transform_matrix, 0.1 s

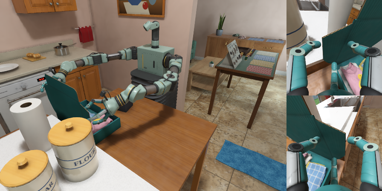R 853 -197 217, 80 48 -36, 19 -77 -60, 79, tips 0 -48 147, 41 24 147, -41 24 146. L 848 213 217, 81 -46 -36, -18 -78 60, 79, tips 0 48 147, 42 -24 147, -41 -24 146. Base. Camera 1183 840 710, -66 -56 -50, -64 77 -1
right matrix: 0.566 0.192 0.801 0.853 -0.415 -0.773 0.479 -0.197 0.712 -0.604 -0.358 0.217; gripper: 0.079; thumb: 0.000 -0.048 0.147; index: 0.041 0.024 0.147; middle: -0.041 0.024 0.146
left matrix: 0.558 -0.179 0.810 0.848 0.420 -0.781 -0.462 0.213 0.715 0.598 -0.361 0.217; gripper: 0.079; thumb: 0.000 0.048 0.147; index: 0.042 -0.024 0.147; middle: -0.041 -0.024 0.146
base: 0.000 0.000 0.000

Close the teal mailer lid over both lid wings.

right matrix: 0.564 0.191 0.803 0.855 -0.417 -0.774 0.477 -0.182 0.713 -0.604 -0.357 0.217; gripper: 0.080; thumb: 0.000 -0.048 0.146; index: 0.042 0.024 0.147; middle: -0.042 0.024 0.146
left matrix: 0.556 -0.179 0.811 0.851 0.420 -0.782 -0.460 0.200 0.717 0.597 -0.360 0.217; gripper: 0.080; thumb: 0.000 0.047 0.147; middle: -0.042 -0.024 0.146
base: 0.000 0.000 0.001
